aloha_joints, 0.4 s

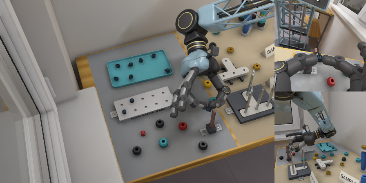R joints 21 74 57 91 -11 100 -56, 503 208 880, -94 10 -31, 1 96 29, 7, tips 0 -17 159, 30 94 177, 0 13 160, -30 95 176. Torso joints 448. Base. Camera -47 462 1715, 62 -6 -78, -19 -98 -8
[0.372, 1.300, 0.996, 1.582, -0.187, 1.739, -0.977, 0.05, 0.000, -0.017, 0.159, 0.030, 0.094, 0.177, 0.000, 0.013, 0.160, -0.030, 0.095, 0.176, 0.448, 0.000, 0.000, 0.000]

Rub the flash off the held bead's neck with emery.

[0.326, 1.281, 0.976, 1.579, -0.243, 1.767, -0.968, 0.00, 0.000, -0.007, 0.152, 0.030, 0.094, 0.177, 0.000, -0.003, 0.151, -0.030, 0.095, 0.176, 0.447, 0.000, 0.000, 0.000]
